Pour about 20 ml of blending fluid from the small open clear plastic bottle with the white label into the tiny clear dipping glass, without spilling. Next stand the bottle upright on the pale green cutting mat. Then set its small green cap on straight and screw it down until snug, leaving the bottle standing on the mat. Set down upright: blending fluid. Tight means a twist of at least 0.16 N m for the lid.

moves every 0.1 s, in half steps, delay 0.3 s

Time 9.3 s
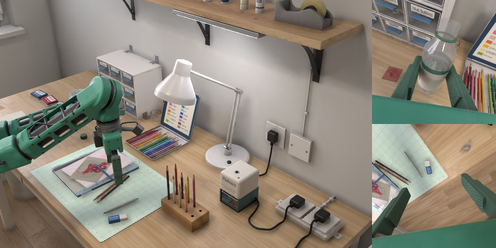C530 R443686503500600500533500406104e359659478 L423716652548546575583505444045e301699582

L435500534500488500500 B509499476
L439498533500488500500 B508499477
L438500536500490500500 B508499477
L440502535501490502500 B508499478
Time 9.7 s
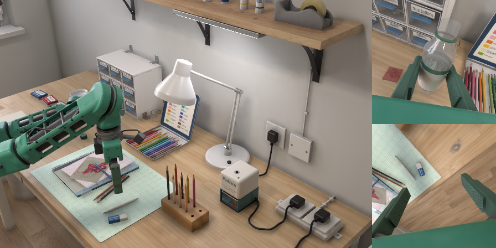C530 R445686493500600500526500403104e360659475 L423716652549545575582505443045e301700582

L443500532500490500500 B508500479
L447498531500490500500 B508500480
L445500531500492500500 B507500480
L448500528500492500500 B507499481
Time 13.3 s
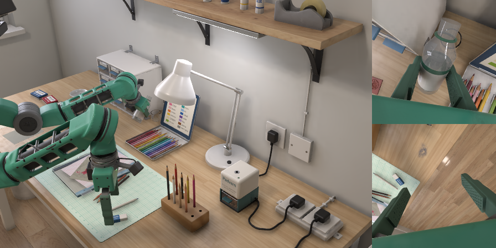C530 R447686464500600500503500400104e359659465 L445726664514582556582522447045e348691595

hold
hold
L494504495495500506500
L489512491488500514500
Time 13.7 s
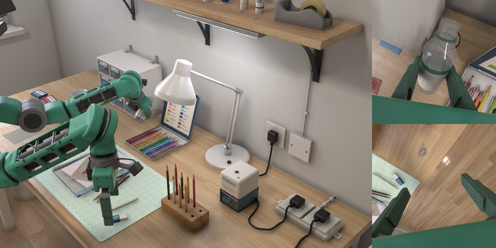C530 R446686464500600500503500400104e359659465 L446727664512584554582523447045e352688597

L488518487481500520500
L490518488476500524500
L490518488475500527500
L491514490473500527500
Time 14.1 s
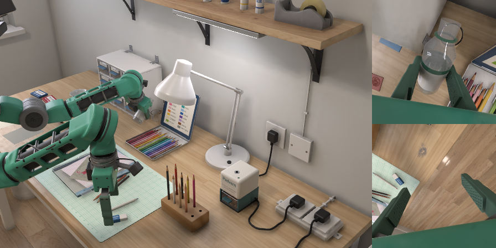C530 R446686464500600500503500400104e359659465 L445728663506587549580525445045e353687597

L491512490475500527500
L491510492475500527500
L492506494476500524500
L494498495481500518500
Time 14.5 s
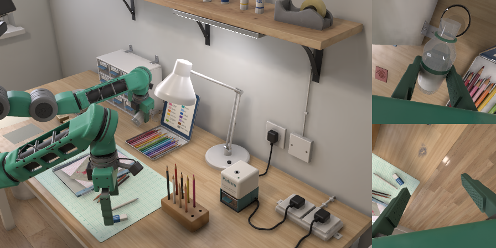C530 R447686464500600500503500400104e359659465 L443732661490594533575529441045e361680602

L497494497486498515500
L499494496489500512500
L499494498492500509500
L498494501494500506500
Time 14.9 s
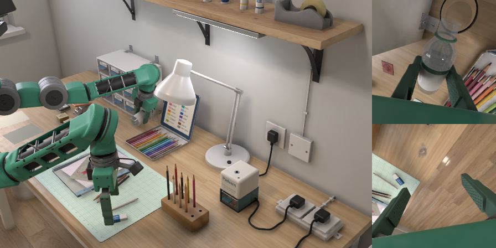C530 R447686464500600500503500400104e359659465 L442732659476595519571531436045e370671608

L498496499495500504500
L499496498495500504500
L500496500497500503500
hold
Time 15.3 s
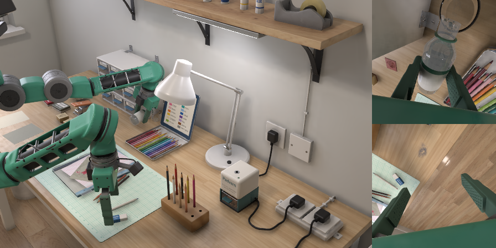C530 R446686464500600500503500400104e359659465 L441731659470594513569531434045e375666610

L500500500499500502500
hold
L502498499498500501500
hold
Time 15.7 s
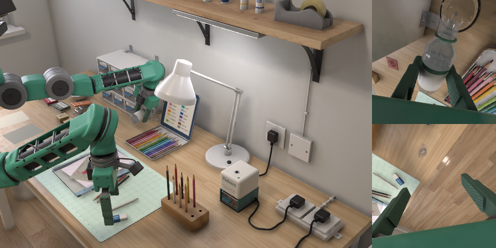C530 R447686464500600500503500400104e359659465 L441731659468594511568531434045e376664611

hold
L500498500499500502500
hold
hold
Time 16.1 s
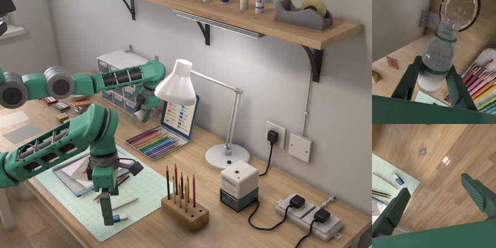C530 R446686464500600500503500400104e359659465 L441731659467594510568531434045e377663612

hold
hold
L500498500498500501500
hold
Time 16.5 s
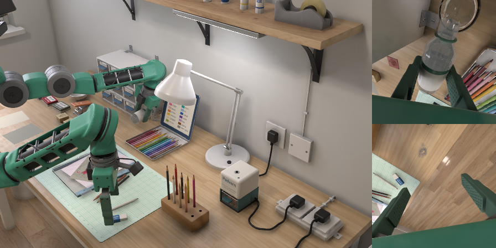C530 R447686464500600500503500400104e359659465 L441731659466594510568531433045e378662612

hold
hold
L499500498499500502500
Le504500501
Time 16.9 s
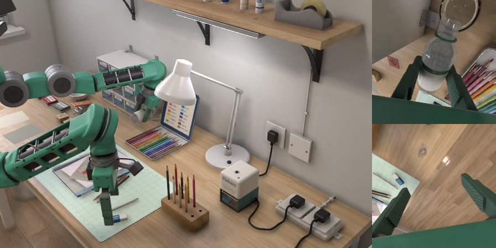C530 R447686464500600500503500400104e359659465 L441730659466594509568531433045e378661612

hold
Re500498500 L499500498e502510501
L499498498499500502500
hold
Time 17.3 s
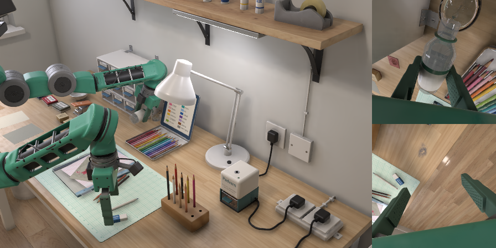C530 R447686464500600500503500400104e359659465 L441730659465593508567531433045e378661613

hold
L500498500498500501500
hold
hold
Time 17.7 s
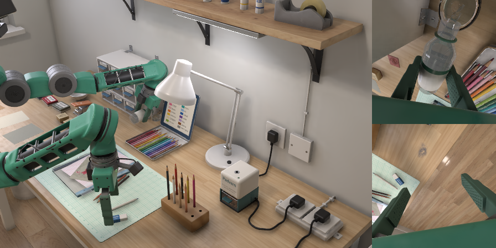C530 R447686464500600500503500400104e359659465 L441730659464593508567531433045e379661613

hold
hold
L501506502506500494500
L503510503515500487500
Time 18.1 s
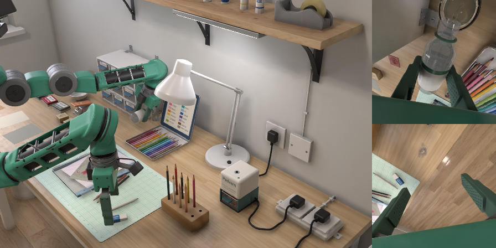C530 R447686464500600500503500400104e359659465 L441730659464593507567531432045e379661613

L501518502521500479500
L503516503524500476500
L504506507524500476500
L509494508524500476500
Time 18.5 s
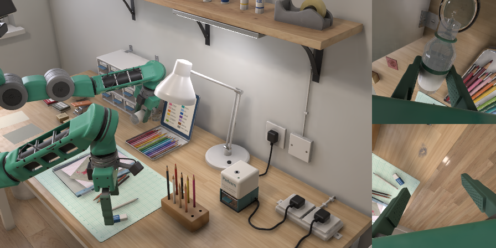C530 R447686464500600500503500400104e359659465 L441731659469594513569531435045e377665611

L506492505516500483500
hold
hold
hold
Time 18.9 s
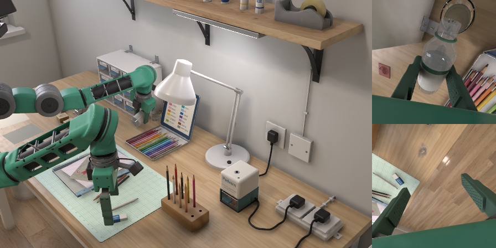C530 R447686464500600500503500400104e359659465 L443732660486595528574529439045e366677605

hold
hold
hold
hold
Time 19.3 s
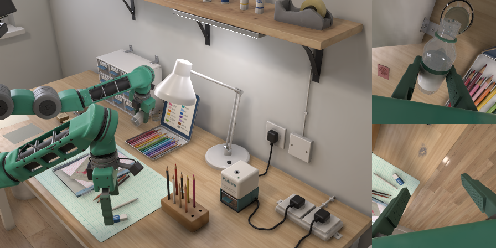C530 R447686464500600500503500400104e359659465 L443732660487595529574529440045e364679604

hold
hold
hold
hold
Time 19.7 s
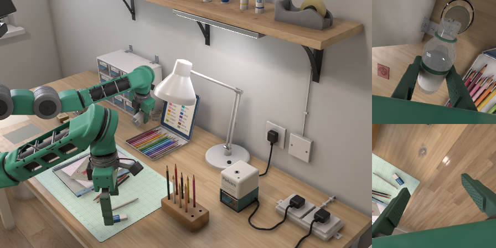C530 R446686464500600500503500400104e359659465 L442732660487595529574529440045e364679604

L498502499494500508500
L497504497486500515500
L497500497481500520500
L497494497477500522500
